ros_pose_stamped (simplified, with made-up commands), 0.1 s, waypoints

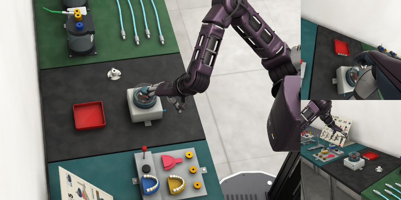R 476 -89 204, 0 1 -100, 88 -48 -1, 81, tips 13 -19 98, 18 98 99, 3 100 99, -11 101 95, -24 98 78. Base. Camera 594 880 1566, -4 -59 -81, -100 3 3
pose: {position: {x: 0.4759, y: -0.0894, z: 0.2038}, orientation: {x: -0.861, y: -0.509, z: 0.000, w: 0.005}}
gripper: {position: 0.0806}
thumb: {thumb_x: 0.0127, thumb_y: -0.0193, thumb_z: 0.0982}
index: {index_x: 0.0175, index_y: 0.0984, index_z: 0.0986}
middle: {middle_x: 0.0032, middle_y: 0.0999, middle_z: 0.0990}
ring: {ring_x: -0.0105, ring_y: 0.1014, ring_z: 0.0953}
little: {little_x: -0.0237, little_y: 0.0978, little_z: 0.0779}
base: {forward: 0.0000, left: 0.0000, turn_left: 0.000}

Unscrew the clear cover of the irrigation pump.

pose: {position: {x: 0.4804, y: -0.0984, z: 0.2029}, orientation: {x: -0.863, y: -0.504, z: -0.001, w: 0.001}}
thumb: {thumb_x: 0.0128, thumb_y: -0.0219, thumb_z: 0.0975}
index: {index_x: 0.0175, index_y: 0.1003, index_z: 0.0978}
middle: {middle_x: 0.0032, middle_y: 0.1005, middle_z: 0.0980}
ring: {ring_x: -0.0106, ring_y: 0.1016, ring_z: 0.0949}
little: {little_x: -0.0237, little_y: 0.0983, little_z: 0.0784}
